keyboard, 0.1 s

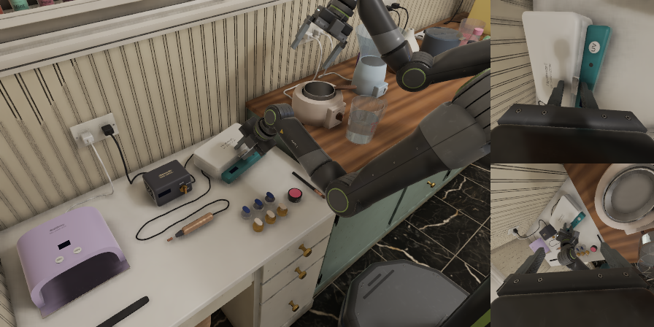R 190 415 928, -52 83 -21, 84 54 6, 110. L -15 694 823, -51 82 25, 64 55 -54, 32. Camera 758, 0 67 74, 100 1 0

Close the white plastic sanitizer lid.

L> f1
